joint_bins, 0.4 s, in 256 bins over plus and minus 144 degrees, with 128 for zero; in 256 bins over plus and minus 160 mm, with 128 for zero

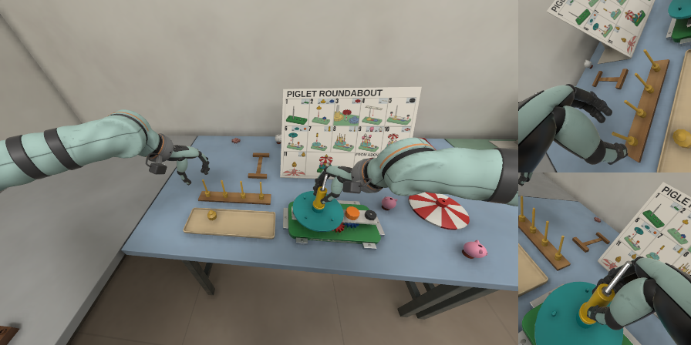R joints 107 66 -88 113 85 -47 80, 553 -62 113, -10 31 -95, 93 36 2, 13, tips 13 26 104, 21 50 105, 4 51 105. L joints 86 90 -66 111 104 -59 35, 566 276 130, 0 -1 -100, -89 45 0, 41, tips 12 -13 104, 20 -66 105, 6 -66 105. Torso joints 137. Base. Head 11 26. Camera 228 18 471, 73 17 -67, 18 -98 -5

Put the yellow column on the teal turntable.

128 128 128 128 128 128 128 69 125 105 136 130 142 132 128 142 132 128 128 128 128 128 128 128 130 128 128 128 128 128 128 128 128 128 128 128 128 128 128 128
